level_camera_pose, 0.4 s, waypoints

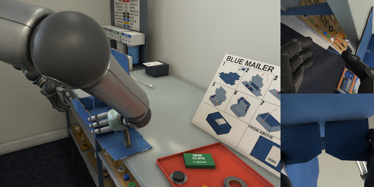R -103 415 736, -41 51 76, -88 0 -48, 126, tips 0 -89 137, 23 76 145, 0 78 144, -23 78 143. L -372 497 1055, 75 62 -24, 55 -78 -31, 54, tips 0 36 145, 23 -35 147, 0 -35 147, -23 -35 147. Base. Camera 1265, 0 39 92, 100 0 0
R474604434459551576412500452126t500500500i500500500m500500500r500500500 L407624514575562476555422469054t500500500i500500500m500500500r500500500 B500500500

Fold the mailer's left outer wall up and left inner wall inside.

R474604434459551576412500453126t500509505i500490504m500493503r500498501 L413625510577559473552419472053
